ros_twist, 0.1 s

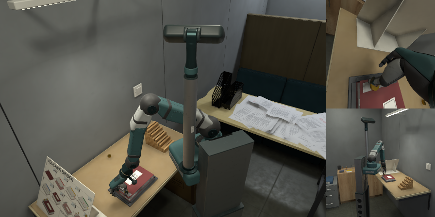R 134 500 70, -1 -8 -100, 17 98 -8, 30, tips 22 14 125, 15 75 125, 7 44 74. Base. Camera -770 537 1188, 79 -28 -54, -36 -93 -4

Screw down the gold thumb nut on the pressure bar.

twist: {linear: {x: 0.100, y: -0.019, z: 0.035}, angular: {x: -0.04, y: 0.00, z: -0.20}}
gripper: {position: 0.022}
thumb: {thumb_x: 0.000, thumb_y: 0.000, thumb_z: 0.000}
index: {index_x: 0.000, index_y: 0.000, index_z: 0.000}
middle: {middle_x: 0.000, middle_y: 0.000, middle_z: 0.000}
cmd_vel: {linear: {x: 0.000, y: 0.000}, angular: {z: 0.00}}
